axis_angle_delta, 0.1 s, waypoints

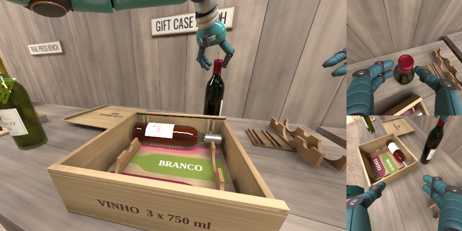R 468 -171 270, 25 66 -71, 94 -35 1, 79, tips 0 -49 145, 12 47 147, -12 48 147. L 705 28 283, 66 -24 -71, -35 -94 0, 43, tips 0 30 145, 12 -30 146, -12 -30 146. Base. Head 19 21. Camera 196 30 256, 89 30 -35, 32 -95 0

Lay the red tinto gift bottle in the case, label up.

right position: 0.0 0.0 0.0; gripper: 7.9; thumb: 0.0 0.0 0.0; index: 0.0 0.0 0.0; middle: 0.0 0.1 0.0
left position: 0.5 -0.3 -0.4; rotation: -0.12 -0.98 0.13 0.2; gripper: 4.4; thumb: 0.0 0.1 0.1; index: 0.0 0.0 0.1; middle: 0.0 0.0 0.0
base: 0.0 0.0 0.0
head: -0.2 0.0
